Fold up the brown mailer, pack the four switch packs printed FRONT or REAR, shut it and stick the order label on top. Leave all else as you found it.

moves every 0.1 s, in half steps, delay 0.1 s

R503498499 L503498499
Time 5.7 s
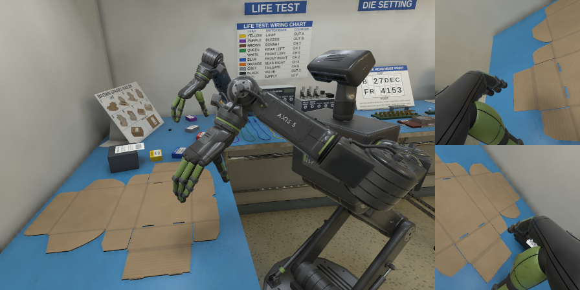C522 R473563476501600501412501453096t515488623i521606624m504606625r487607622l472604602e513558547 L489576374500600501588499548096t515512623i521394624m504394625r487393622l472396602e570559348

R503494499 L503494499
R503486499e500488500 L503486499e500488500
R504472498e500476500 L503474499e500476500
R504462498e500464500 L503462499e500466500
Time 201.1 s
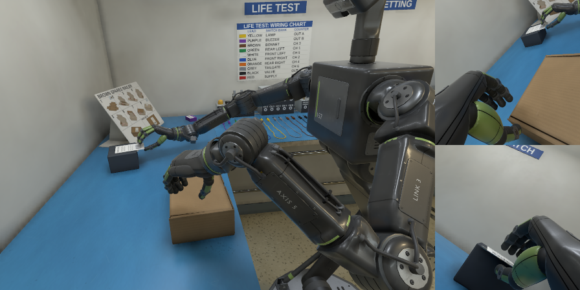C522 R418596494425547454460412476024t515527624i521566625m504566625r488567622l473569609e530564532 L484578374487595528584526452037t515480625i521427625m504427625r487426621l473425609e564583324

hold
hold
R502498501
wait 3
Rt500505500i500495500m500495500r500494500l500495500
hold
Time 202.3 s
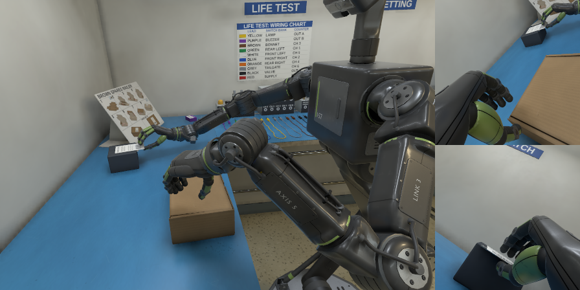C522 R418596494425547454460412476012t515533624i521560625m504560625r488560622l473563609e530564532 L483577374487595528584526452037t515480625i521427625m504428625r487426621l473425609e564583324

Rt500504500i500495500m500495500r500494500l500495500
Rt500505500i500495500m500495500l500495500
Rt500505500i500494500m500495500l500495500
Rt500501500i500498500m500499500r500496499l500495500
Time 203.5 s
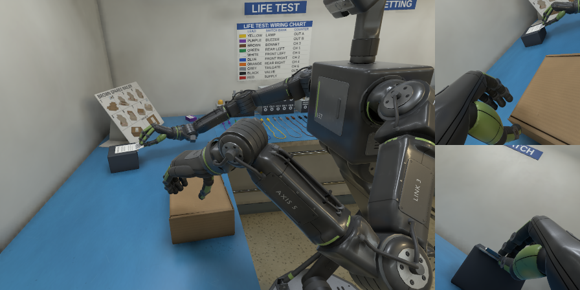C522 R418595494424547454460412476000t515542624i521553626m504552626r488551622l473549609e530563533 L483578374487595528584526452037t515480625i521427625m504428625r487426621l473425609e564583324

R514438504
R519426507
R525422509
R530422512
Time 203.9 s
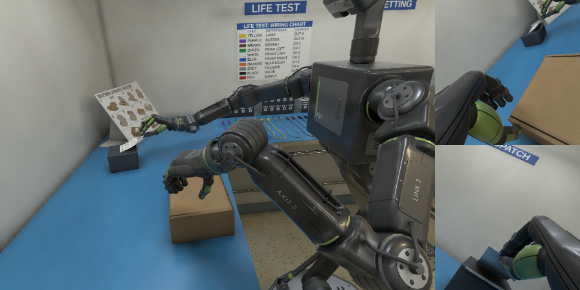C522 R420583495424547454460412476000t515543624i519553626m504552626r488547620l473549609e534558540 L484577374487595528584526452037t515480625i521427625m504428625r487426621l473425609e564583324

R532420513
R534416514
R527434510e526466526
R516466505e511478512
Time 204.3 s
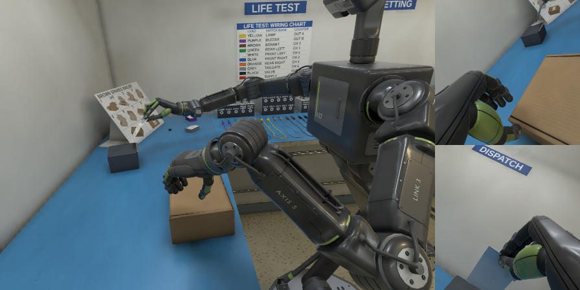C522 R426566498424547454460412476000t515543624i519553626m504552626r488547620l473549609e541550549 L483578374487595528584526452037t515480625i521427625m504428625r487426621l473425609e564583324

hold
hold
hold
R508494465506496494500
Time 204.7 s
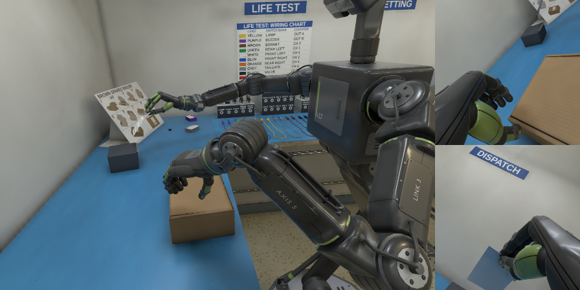C522 R428562499425547454460412476000t515543624i519553626m504552626r488547620l473549609e543548550 L483578374487595528584526452037t515480625i521427625m504427625r487426621l473425609e564583324

R515488431512492489500
R523486411516492486500i501485494
R525488404518494486500
R530492400518496486500
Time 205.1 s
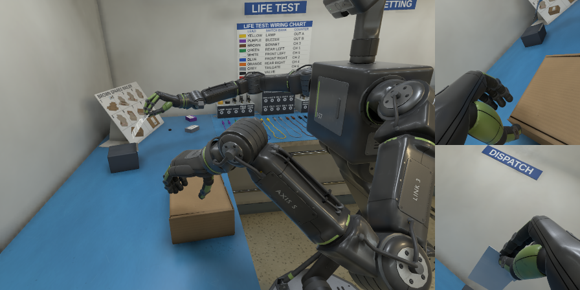C522 R431561485431557455454418466000t515543624i520553626m504552626r488547620l473549609e540546549 L483577374487595528584526452037t515480625i521427625m504428625r487426621l473425609e564583324

R533496403516498489500
R536500405514500492500
R539500404510504495500
R543498406508506498500t501518493
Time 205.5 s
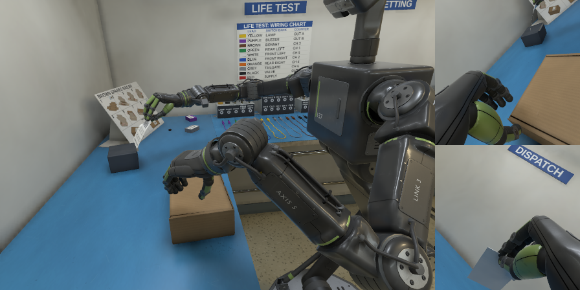C522 R437561466436566461449426457000t516542624i521552626m504552626r488547620l473549609e537556544 L483578374487595528584526452037t515480625i521427625m504427625r487426621l473425609e564583324

R545498406506508502500
R548494409502508504500e477556438
R547492414499510509500e481554436
R551492416497510512500
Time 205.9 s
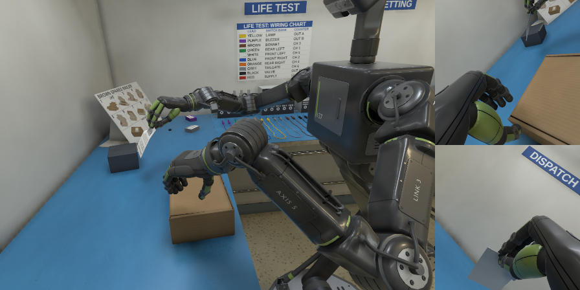C522 R446561446434568467447427457000t516542624i521552626m504552626r488547620l473549609e533570532 L483578374487595528584526452037t515480625i521427625m504427625r487426621l473425609e564583324

R553494423494510513500
R559498426491512514500
R561504430490512512500
R567510431488510511500
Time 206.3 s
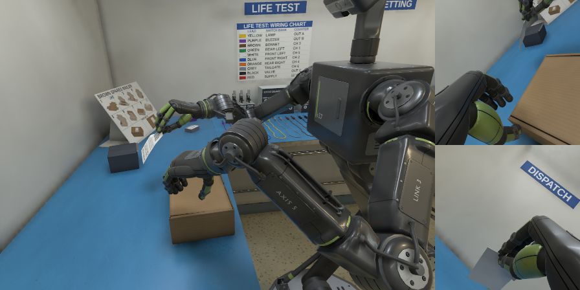C522 R457560429426560470450421464000t516542624i521552626m504552626r488547620l473549609e532583516 L483578374487595528584526452037t515480625i521427625m504427625r487426621l473425609e564583324

R575516434488510511500e536564424
R583522439487508509500
R588522447486508508500
R584520456487506506500
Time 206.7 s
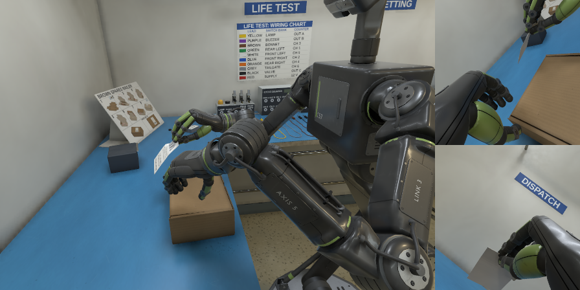C522 R472563414420552471454415475000t516542624i521552626m504552626r488547620l473549609e539598499 L484578374487595528584526452037t515480625i521427625m504427625r487426621l473425609e564583324

R572512468488504504500e549536460
R543506484493502503500
hold
R501498503
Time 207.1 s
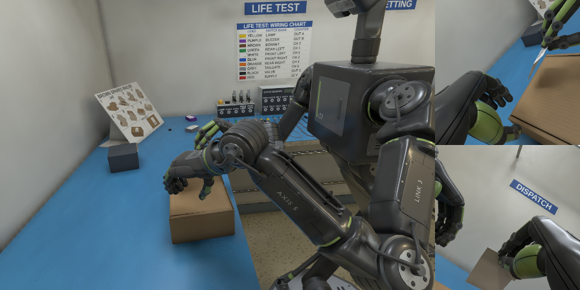C522 R487567406417547469456412483000t516542624i521552626m504552626r488547620l473549609e550606490 L484578374487595528584526452037t515480625i521427625m504427625r487426621l473425609e564583324

hold
hold
hold
R502498504
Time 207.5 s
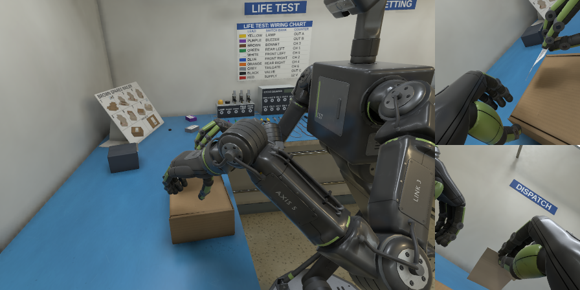C522 R487567406417547470456412483000t516542624i521552626m504552626r488547620l473549609e550606490 L483578374487595528584526452037t515480625i521427625m504427625r487426621l473425609e564583324

hold
hold
hold
R503522502 L489502517492496497500t500494500i500505500m500505500r500504500l500504500
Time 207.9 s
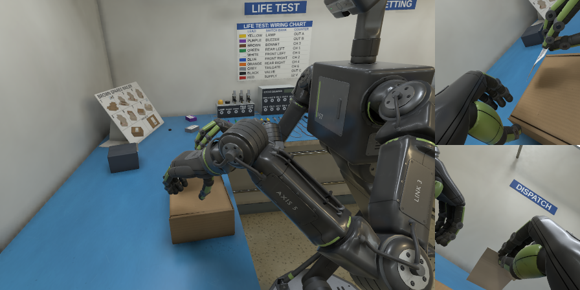C522 R487567407417547469456412483000t516542624i521552626m504552626r488547620l473549609e550606490 L484578374487595528584526452037t515480625i521427625m504427625r487426621l473425609e564583324

R504544500498502499500 L478508531483492494500
R508552503 L470512540479490492500t500494500i500505500m500505500r500504500l500505500
R515550502e528512515 L467514541479488492500t500495500i500505500m500505500r500504500l500505500
R521548504 L467512541476488492500t500495500i500505500m500505500r500504500l500505500
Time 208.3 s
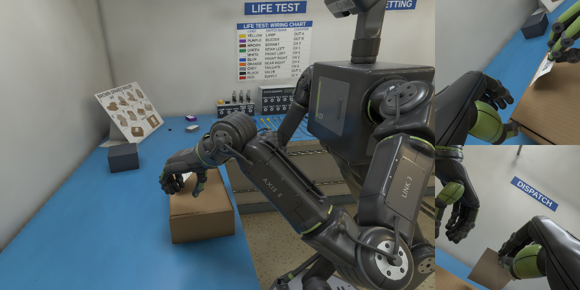C522 R487574406417547470456412484000t516542624i521552626m504552626r488547620l473549609e555608492 L479580378489598518587518454027t515474625i521432625m504432625r487430621l473429609e557581328

R523548505 L472512544478490493500t500495500i500505500m500505500r500504500l500505500
R523548505 L485514561486494496500t500495500i500505500m500505500r500504500l500505500
R520546506 L497518581t500495500i500505500m500505500r500504500l500505500
R511526505 L504520588t500495500i500505500m500505500r500504500l500505500
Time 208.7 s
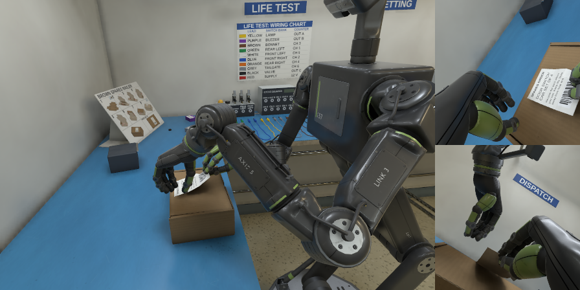C522 R492585407417547470456412484000t516542624i521552626m504552626r488547620l473549609e562611495 L473584388494600503591507458015t515468625i521438625m504438625r487435621l473435609e547578336

L505522581t500495500i500505500m500505500r500504500l500505500
R502500501 L503528559t500494500i500505500m500505500r500504500l500505500
Rt501517493i498485493 L503536533t500494500i500506500m500505500r500504500l500505500
L504536512t500495500i500506500m500505500r500504500l500505500
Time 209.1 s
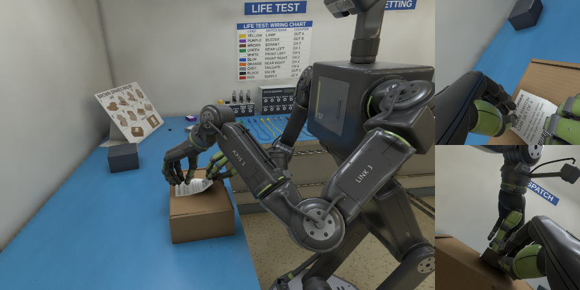C522 R493589407417547470456412484000t516542624i521552626m504552626r488547620l473549609e564612496 L474589404494600503591507458002t515462625i521444626m504445625r487440621l473442609e543582346

L504532505t501490497i499506498m500503499r500508500
L502520501t502477490i499513494m501506497
Ri502483493m500494497 Lt504472486i498516492m501508496
Lt506465480i498521490m501510495
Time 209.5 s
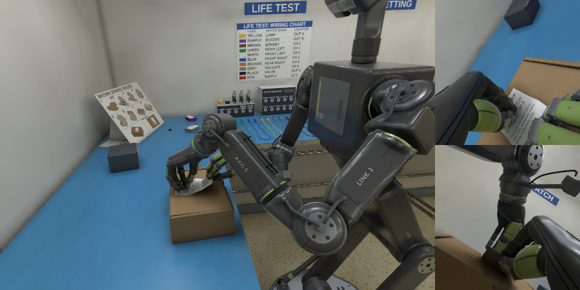C522 R493589407417547470456412484000t514542624i518552626m504552625r488547620l473549609e564611497 L475594406493600503591508458000t514456624i521449625m504449625r487449621l473447609e545584347

hold
hold
Rt501510496i503490496m501497498
Rt500501500i500499500m500499500 Lt506469482i498518491
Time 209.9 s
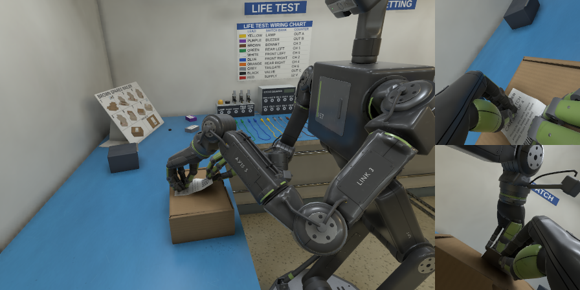C522 R493589407417547470456412484000t514542624i517552626m503552625r488547620l473549609e564611497 L474594406493600503591508458000t514454623i521450625m505450625r487449621l473447609e545584347

Rt500498500i499502500m500502500r500502500l500502500
Rt500496500i498504500m500504500r500505500l500504500
Rt500491500i499510499m500510500r500509500l500510500 Lt506469482
Rt501490500i501510500r500508500l499512500
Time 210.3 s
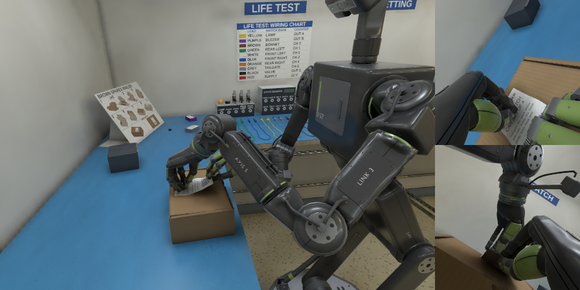C522 R493589407417547470456412484000t514539624i517554626m504553625r488549620l473551609e564611497 L474594406493600503591508458000t514454623i521450625m505450625r487449621l473447609e545584347

Rt501491500i503506500m500506500r500510501l500508500
Rt501494499i503501500l500506500
Ri503499500r500505501 Lt506468482
hold
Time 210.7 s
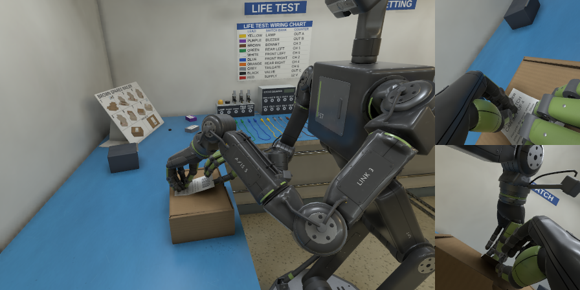C522 R493589407417547470456412484019t515528624i519563625m504562625r488560621l473562609e564611496 L474594406493600503591508458000t514453623i521450625m505450625r487449621l473447609e545584347

R503496502t500501500 Lt506469482
Lt506471484i498517492m500508496
Rt500502500
Rt500502500
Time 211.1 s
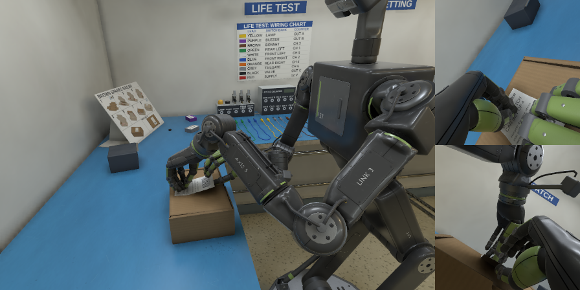C522 R493589407417547470456412484019t515528624i521562625m504562625r488562621l473564609e564611496 L474594406493600503591508458000t513453623i521450625m505450625r487449621l473447609e545584347

R503498502t500503500 Lt506472485i499516492
hold
hold
Rt500502500 Lt506470483i500518491
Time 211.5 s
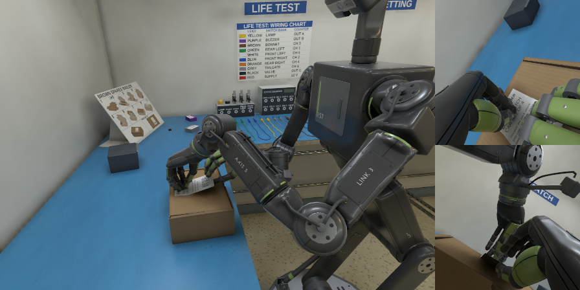C522 R493589407417547470456412484016t515530624i521562625m504562625r488562621l473564609e564612497 L474594406493600503591508458000t513454623i519449625m505450625r487449621l473447609e545584347

R502498501
Lt507469483
R501498503 Lt506469482i499519491m500509495
R502498504
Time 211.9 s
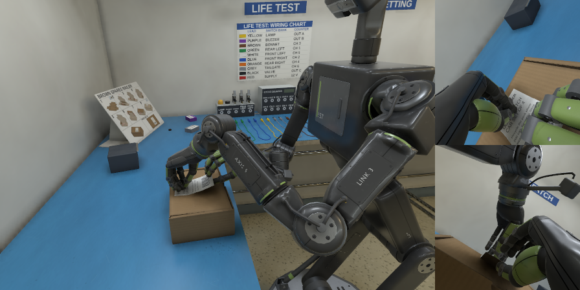C522 R494589407417547470456412484015t515532624i521562625m504562625r488562621l473564609e565612497 L474594406493600503591508459000t513453623i521449625m505450625r487449621l473447609e545584347

hold
R502498501 Lt506471484i499517492
Lt506472485m501508496
hold
R502498501
Lt506471484
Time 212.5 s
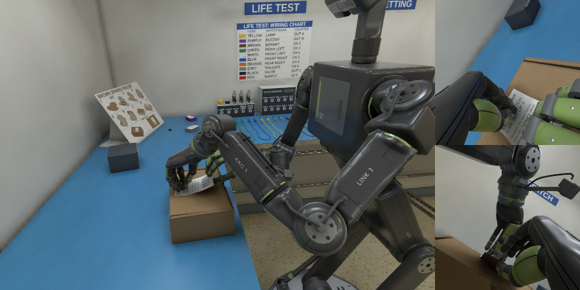C522 R494589408417547470456412484015t515532624i521562625m504562625r488562621l473564609e565612497 L474594406492600504591508459000t513453623i521449625m505450625r487449621l473447609e545584347

hold
Li499518491
hold
Lt506470483
Li499518491m500509495
R497500501
hold
R499500502
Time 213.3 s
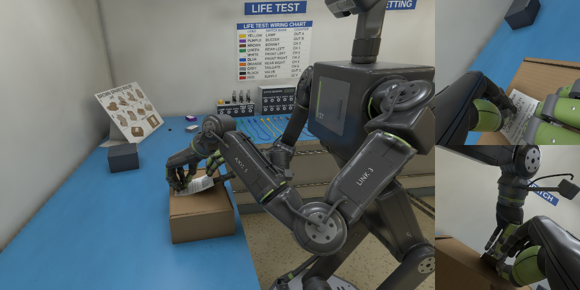C522 R494589408417547470455412484015t515532624i521562625m504562625r488562621l473564609e565612497 L474594406492600503591508459000t513452623i521450625m504449625r487449621l473447609e545584347

hold
hold
R521496508e508500510
R539494517e519502519
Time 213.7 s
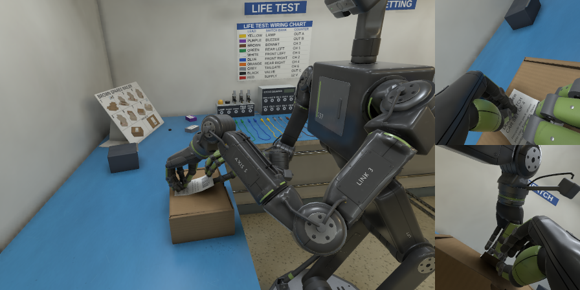C522 R495589408417547470456412484015t515532624i521562625m504562625r488562621l473564609e565612498 L473594406492600503591508459000t513452623i521450625m504450624r487449621l473447609e545584347

R539488532504502493500e517502525
R525478547508502484500
R503470559509500475500
R482466567510500469500
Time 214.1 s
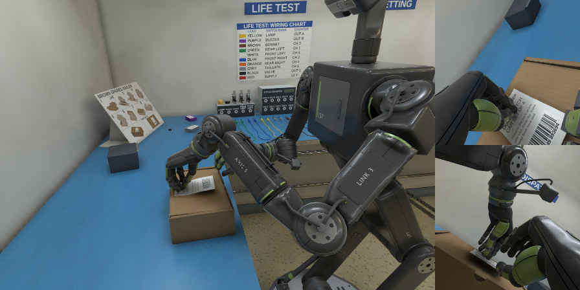C522 R501586416421555472448416482015t515532624i521562625m504562625r488562621l473564609e568612502 L474594406492600503591508459000t513452623i521450625m504449625r487449621l473447609e545584347

R461466570511500467500e436470531
R446466570510500469500e423458536
R434468572511500471500e424448542
R429472571510500473500e432444544
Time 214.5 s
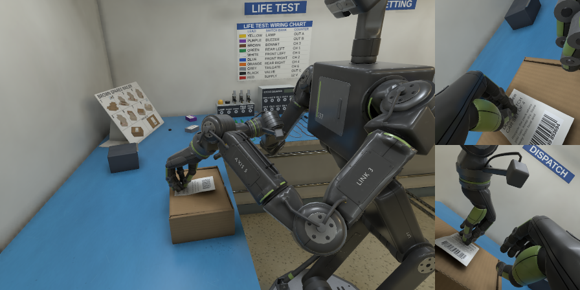C522 R492579431436573477431432476015t515532624i521562625m504562625r488562621l473564609e556605509 L473594406492600503591508459000t513452623i521450625m504449624r487449621l473447609e545584347

R427474570510500473500e439442544 Lt505477488i498514494m500507497
R427472570509500475500e446440541
R427472570509500475500 Lt506472484i498517492m501509496
R433476564509500475500 Lt506476487i499515493m501507496
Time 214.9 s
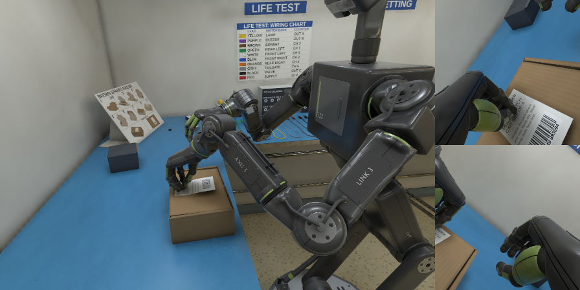C522 R474574449453587484418451471015t515532624i521562625m504562625r488562621l473564609e540590520 L474594406492600503591508459000t512452623i521450625m503449625r487449621l473447609e545584347

R458482540505500484500 Lt506476488i499514493m501507497
R488492511 Lt506475487i498515493m501508497
Lt506474486m501508497
Li498515493
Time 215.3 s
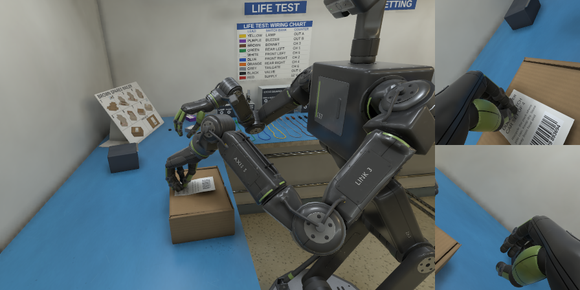C522 R469571454460591486415458470015t515532624i521562625m504562625r488562621l473564609e537585522 L473594406492600503591508459000t513452622i521450625m503450625r487449621l473447609e545584347

Lt506477488i499514493m501507497
Lt506479489i499513494
R502500497 Lt506478489i499514494
R503500495 Lt507475486i500516492m502508496
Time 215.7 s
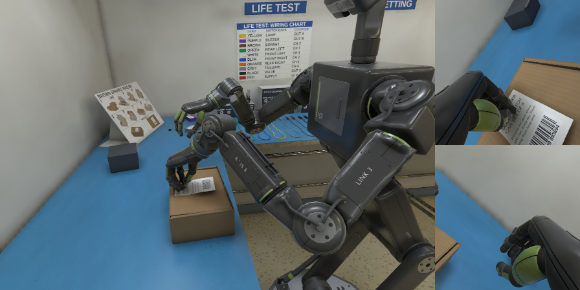C522 R469572454460590486415457470015t515532624i521562625m504562625r488562621l473564609e537585522 L474594406492600503591508458000t512452622i519450625m503450625r487449621l473447609e545584347

Lt507475487i500516493
Lt506479489i501514494m501507497
Lt504483491i499510496m500505498
Lt502492496i499504499m500502500
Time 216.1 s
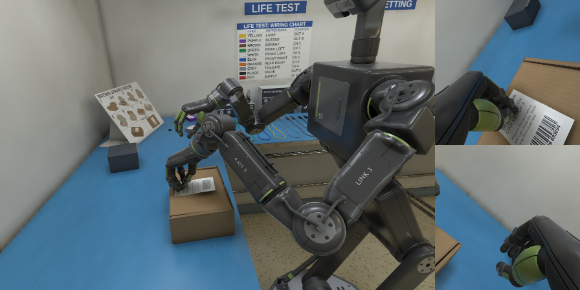C522 R469572454460590486415457470015t515532624i521562625m504562625r488562621l473564609e537585522 L473594406492600503591508458000t514449621i524454624m503450624r487449621l473447609e545584347

Lt500502500i497497501m500500501
L502512501499502497500t500507502i499496502m500499502
L491510514499504497500t499507502i500497501
L490506527499506497500t499506501i501497501m500498502
